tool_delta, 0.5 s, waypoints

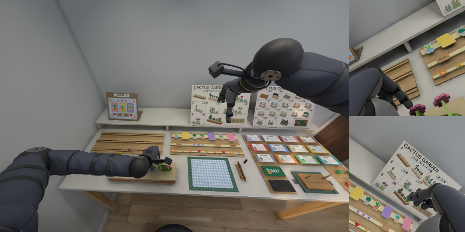R 184 261 339, 0 100 0, 8 0 100, 96, tips 15 -12 123, 21 106 124, 4 106 125, -13 107 122, -28 104 102. L -85 587 314, 16 98 9, 6 9 -99, 4, tips 15 -32 125, 16 -60 126, 7 -44 69, -10 -41 61, -21 -40 55. Base. Head 5 41. Camera 728, 0 66 75, 100 0 0

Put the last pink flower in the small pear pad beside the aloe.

R500499501 L501500492500500500502t500501500i500498500m500501505r500501505l500501505 B500500500 E501501
